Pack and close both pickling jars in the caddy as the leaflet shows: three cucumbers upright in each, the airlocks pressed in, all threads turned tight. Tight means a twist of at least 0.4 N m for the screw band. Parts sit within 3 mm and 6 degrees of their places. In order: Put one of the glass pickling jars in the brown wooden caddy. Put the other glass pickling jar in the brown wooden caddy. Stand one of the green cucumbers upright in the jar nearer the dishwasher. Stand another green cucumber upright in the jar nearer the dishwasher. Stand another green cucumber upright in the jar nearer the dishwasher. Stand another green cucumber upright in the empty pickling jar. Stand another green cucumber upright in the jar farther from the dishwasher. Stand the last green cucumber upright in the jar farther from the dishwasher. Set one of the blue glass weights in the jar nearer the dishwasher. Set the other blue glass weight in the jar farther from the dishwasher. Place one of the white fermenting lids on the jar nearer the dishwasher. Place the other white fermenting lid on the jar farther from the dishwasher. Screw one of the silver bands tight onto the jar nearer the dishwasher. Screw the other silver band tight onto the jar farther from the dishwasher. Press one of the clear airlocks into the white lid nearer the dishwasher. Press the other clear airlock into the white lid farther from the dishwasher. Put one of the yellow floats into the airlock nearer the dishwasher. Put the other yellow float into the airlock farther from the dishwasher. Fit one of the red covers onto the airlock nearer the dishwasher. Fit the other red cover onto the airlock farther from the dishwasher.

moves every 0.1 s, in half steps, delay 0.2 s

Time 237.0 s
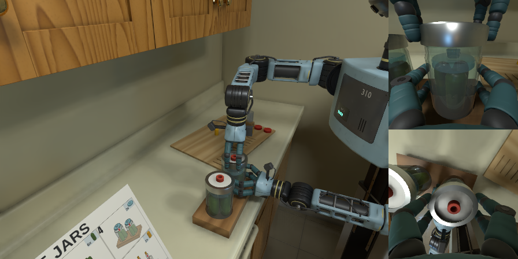C526 R530615422500600500542500591075t519455631i519546631m481547631r481454631e560556492 L531634422412500548548500588080t519548631i519452632m481452631r481548631e645624357

R504500498498642501500i502464495m502464495r502535495
R504502498499642503500i502464495m502464495r502534495
R504500498501642502500i502464495m502464495r502534495
R502500499501640502500i502464495m502464495r502534495
R502500499500640500500i502464495m502464495r502535495
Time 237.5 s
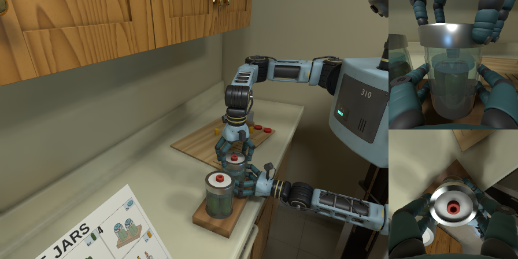C526 R530615422500600500600500505075t519455631i519546631m481547631r481454631e560556492 L531634422412500548548500588079t519548631i519452632m481452631r481548631e645624357

R502500499498640501500i502464495m502464495r502534495
R502500499499640503500i502464495m502464495r502534495
R502502499501642502500i502464495m502464495r502534495
R501500497501642502500i502464495m502464495r502534495
R501500497500640500500i502464495m502464495r502534495
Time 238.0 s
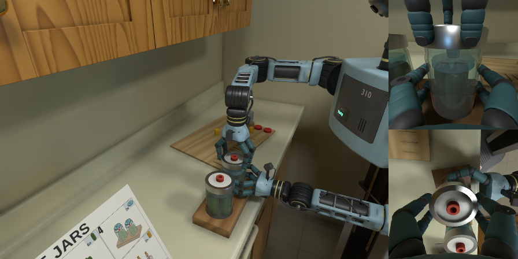C526 R530615422500600500560500420075t519455631i519547631m481547631r481454631e560557493 L531634422412500548548500588079t519548631i519452631m481452631r481548631e645624357

R501500497500610500500i502464495m502464495r502534495
R502500499500566500500i502464495m502464495r502535495
Ri502464495m502464495r502535495
Ri502464495m502464495r503535495
Ri503464495m503464495r503534495 Lr500465495
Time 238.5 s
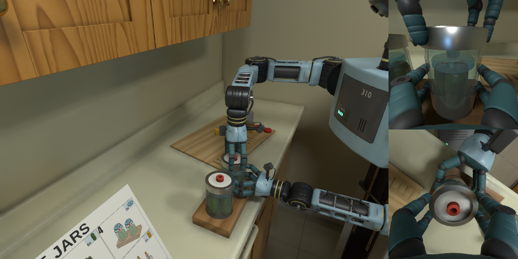C526 R530616422500600500497500400075t519455631i519546631m481547631r481454631e560557493 L531634422412500548548500588079t519548631i519452632m481452631r481548631e645624357

Ri503464495m503464495r503534495
Rt499515499i502476498m502476498r502523498
Rt500504500i500494500m500494500r500505500
Rt500498500i500502500m500502500r500498500
Rt500497500i500504500m500503500r500497500
Rt500493500i500506500m500506500r500494500
Rt500491500i500508500m500508500r500492500
Rt500494500i500504500m500504500r500495500
Rt500498500
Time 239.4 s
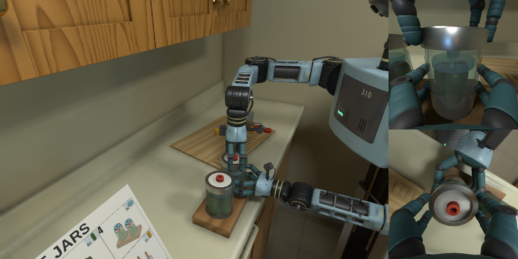C526 R530616422500600500495500400090t519447631i519553631m481553631r481448631e560557493 L531634422412500548548500588079t519548631i519452632m481452631r481548631e645624357

R502500499500488500500
R502500499500450500500
R502500499500408500500
R502498499500378500500
R504498498500366500500
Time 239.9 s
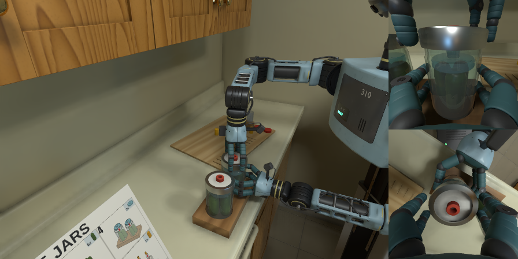C526 R530616422500600500509500400093t519445631i519555631m481555631r481446631e560557493 L531634422412500548548500588079t519548631i519452632m481452631r481548631e645624357

R504498498502364499500
R504500498503362501500
R502500499501362502500
R502500499500362500500
R502498499500362500500e500496500
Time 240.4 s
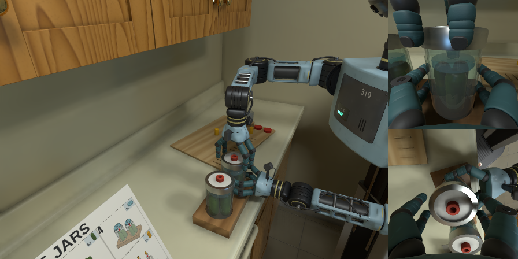C526 R530616422500600501585500447093t519445631i519555631m481555631r481446631e560558492 L531634422412500548548500588079t519548631i519452632m481452631r481548631e645624357

R502498499502362499500
R504498498500362500500
R504500498500362500500
R502498499500362500500
R503498501500362500500
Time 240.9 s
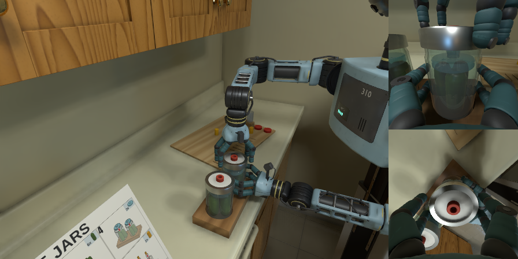C526 R530616422500600500592500540093t519445631i519555631m481555631r481446631e560557492 L531634422412500548548500588079t519548631i519452632m481452631r481548631e645624357

R502498499500362500500
R502500499500362500500
R502500499500362500500
R502498499500362500500
R504498498500362500500
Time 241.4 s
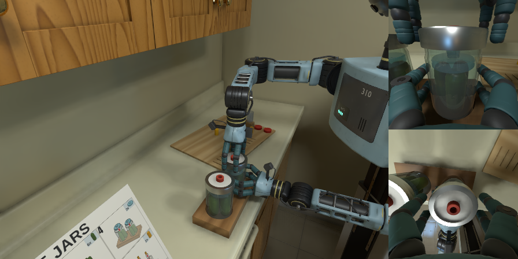C526 R530616422500600500519500598093t519445631i519555631m481555631r481446631e560558492 L531634422412500548548500588079t519548631i519452632m481452631r481548631e645624357

R504498498500362500500
R504498498500362500500
R502498499500362500500
R502498499500362500500
R502500499500362500500e498496501
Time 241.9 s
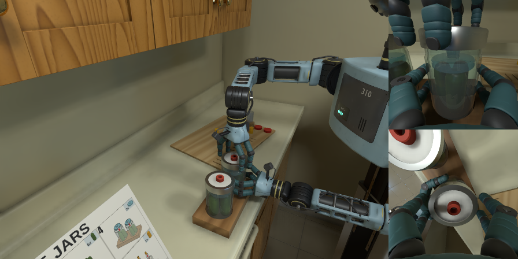C526 R530616422500600500423500564093t519445631i519555631m481555631r481446631e560558492 L531634422412500548548500588079t519548631i519452632m481452631r481548631e645624357

R502500499500362500500
R502498499500362500500
R503498501500362500500
R503498501502362499500
R502500499502362499500
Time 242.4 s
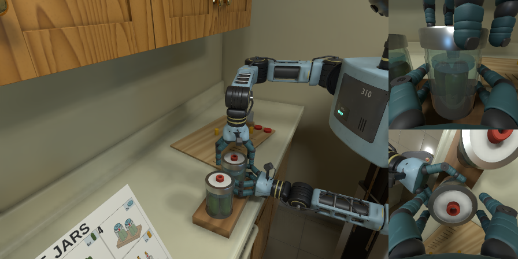C526 R530616422500600500401500483093t519445631i519555631m481555631r481446631e560558492 L531634422412500548548500588079t519548631i519452632m481452631r481548631e645624357

R504500498502376499500
R504500498500414500500
R504498498500454500500
R502498499
Rt500509500i500492500m500492500r500508500
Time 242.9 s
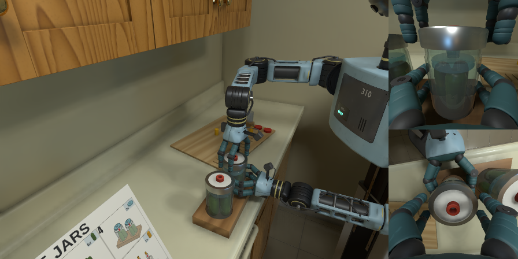C526 R530616422500600500447500415093t519445631i519555631m481555631r481446631e560558493 L531634422412500548548500588079t519548631i519452632m481452631r481548631e645624357

Rt500512500i500488500m500489500r500511500
Rt500511500i500489500m500489500r500511500
Rt500503501i500494501m500494501r500506501
Rt500512500i500481500m500481500r500518500
Rt500521499i500467497m500468497r500532497
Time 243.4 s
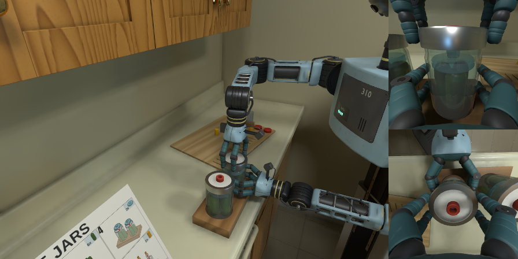C526 R530616422500600500449500414077t519454631i519547632m481546632r481454632e560558492 L531634422412500548548500588079t519548631i519452632m481452631r481548631e645624357

Rt500523498i500465495m500466495r500534495
Ri500465495
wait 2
R502500499500512500500
R502500499500550500500
R502502499500590500500
R502502499500620500500
R502502499500632500500
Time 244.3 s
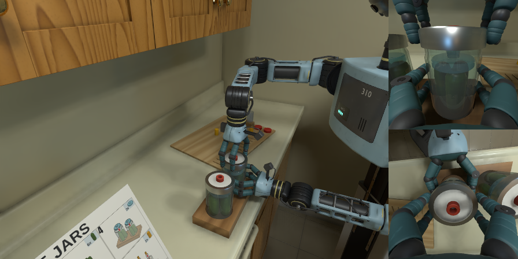C526 R530616422500600500432500426076t520454631i519547632m481546632r481454632e560558492 L531634422412500548548500588079t519548631i519452632m481452631r481548631e645624356

R502502499501634502500
R502502499499634503500
R502500499499636503500
R502500499498636501500
R501500497498636501500
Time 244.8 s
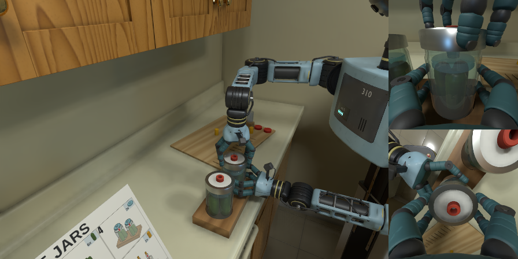C526 R530616422500600501400500510076t520454631i519547632m481546632r481454632e560559492 L531634422412500548548500588079t519548631i519452632m481452631r481548631e645624357

R501502497500634500500
R502502499501634502500
R502500499501636502500
R502500499501636502500
R502502499501636502500
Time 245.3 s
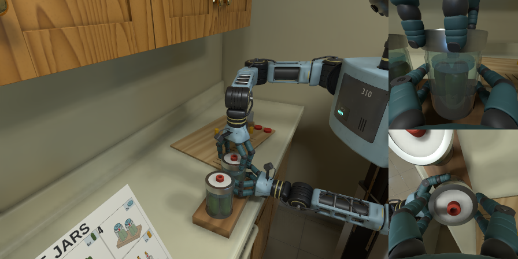C526 R530616422500600500458500591076t520454631i519547632m481546632r481454632e560559492 L531634422412500548548500588079t519548631i519452632m481452631r481548631e645624357

R500502500501634502500
R500500500501634502500
R500500500501636502500
R500500500501636502500
R502502499501636502500
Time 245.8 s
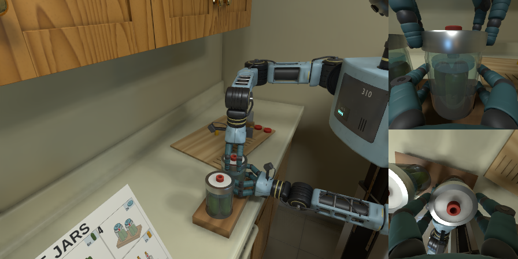C526 R530616422500600500540500591076t520454631i519547632m481546632r481454632e560560492 L531634422412500548548500588079t519548631i519452632m481452631r481548631e645624357

R502502499501634502500
R502502499501634502500
R503502501500626500500
R503502501500596500500
R503502501500564500500
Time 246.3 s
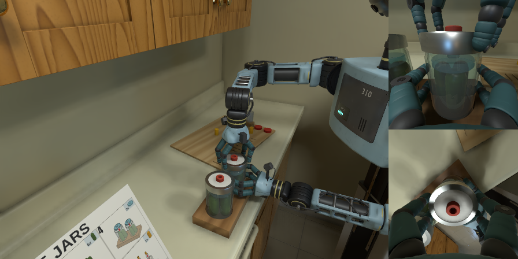C526 R530617422500600500598500522076t520454631i519547632m481546632r481454632e560561492 L531634422412500548548500588079t519548631i519452632m481452631r481548631e645624357

R503502501501540502500
R503502501501532502500t499522498i501465495m501467495r501533495
R502502499500528500500i501465495m501467495r501533495
R502500499500528500500i501465495m501466495r501533495
R502502499500528500500i501465495m501466495r501533495
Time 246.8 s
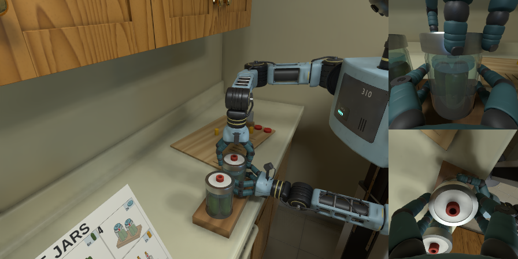C526 R530617422500600500599500484076t519454631i519547631m481546632r481454632e560562492 L531634422412500548548500588079t519548631i519452632m481452631r481548631e645624357

R503502501501528502500i501465495m501466495r501533495
R503500501501528502500i501465495m501466495r501533495
R502500499500528500500i501465495m501466495r501533495
R502502499500528500500i501465495m501466495r501533495
R502502499500528500500i501465495m501466495r501533495
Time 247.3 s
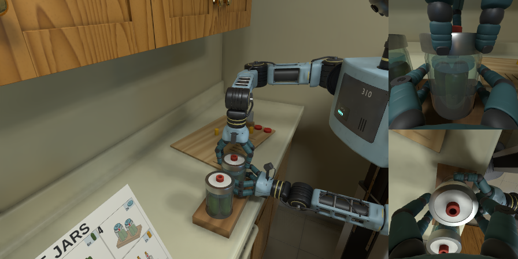C526 R530617422500600500594500467076t519454631i519547632m481546632r481454632e560562493 L531634422413500548548500587079t519548631i519452632m481452631r481548631e644624356

R502500499501528502500i501465495m501466495r501533495
R502500499501528502500i501465495m501466495r501533495
R502500499500496500500i501465495m501466495r501533495 L502500499500500500500
Ri501465495m501466495r501533495
Ri501465495m501466495r501533495
